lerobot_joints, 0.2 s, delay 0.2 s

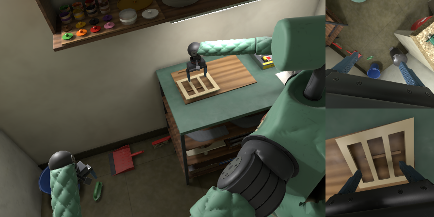R joints 41 54 -53 91 68 -87 60, 750 -446 914, -8 5 -100, 53 85 0, 100. L joints 28 68 -30 113 72 -97 32, 649 501 1093, 0 0 -100, 0 100 0, 110. Torso joints 886. Base. Camera 16 539 2076, 49 -43 -76, -76 -64 -12
{"right_j1.pos": 40.6, "right_j2.pos": 54.4, "right_j3.pos": -53.1, "right_j4.pos": 90.7, "right_j5.pos": 68.1, "right_j6.pos": -86.8, "right_j7.pos": 60.5, "right_grip.pos": 91, "left_j1.pos": 28.0, "left_j2.pos": 68.0, "left_j3.pos": -30.2, "left_j4.pos": 112.9, "left_j5.pos": 71.9, "left_j6.pos": -96.8, "left_j7.pos": 32.5, "left_grip.pos": 100, "t1.pos": 886.2, "forward.pos": 0.0, "left.pos": 0.0, "turn_left.pos": 0.0}

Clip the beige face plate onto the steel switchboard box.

{"right_j1.pos": 40.3, "right_j2.pos": 54.0, "right_j3.pos": -53.3, "right_j4.pos": 90.0, "right_j5.pos": 67.8, "right_j6.pos": -86.1, "right_j7.pos": 60.3, "right_grip.pos": 91, "left_j1.pos": 28.0, "left_j2.pos": 68.0, "left_j3.pos": -30.2, "left_j4.pos": 112.8, "left_j5.pos": 71.9, "left_j6.pos": -96.8, "left_j7.pos": 32.4, "left_grip.pos": 100, "t1.pos": 886.2, "forward.pos": 0.1, "left.pos": 0.0, "turn_left.pos": 0.0}
